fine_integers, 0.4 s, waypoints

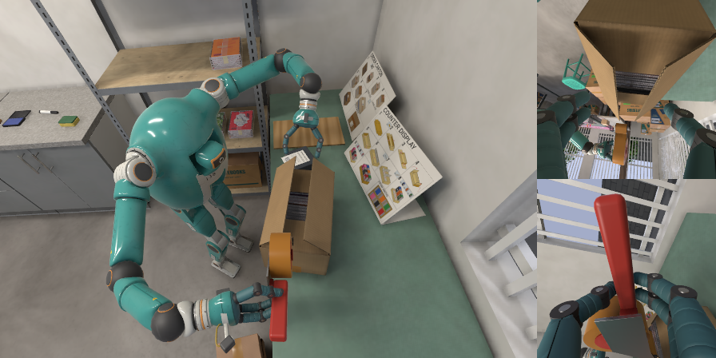R 628 -394 381, 78 63 -7, 10 -24 -96, 16, tips 0 -18 144, 12 14 146, -12 16 146. L 480 107 312, 13 -66 -74, 96 28 -8, 94, tips 0 57 146, 12 -54 147, -12 -54 147. Base. Camera 738 -532 1015, -34 53 -78, 89 45 -9
62799,-39358,38054,-16320,5384,-8677,1586,0,-1784,14447,1151,1437,14592,-1151,1588,14645,48049,10718,31175,14824,20297,-6634,9390,0,5707,14583,1151,-5365,14679,-1152,-5422,14680,0,0,0

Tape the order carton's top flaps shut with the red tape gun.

64162,-44272,31054,-14706,7864,-7807,90,0,575,13266,1151,-343,13786,-1152,-733,13565,48726,9379,29175,14810,20293,-6636,6966,0,4654,14564,1152,-4626,14688,-1151,-4682,14692,36,-27,1
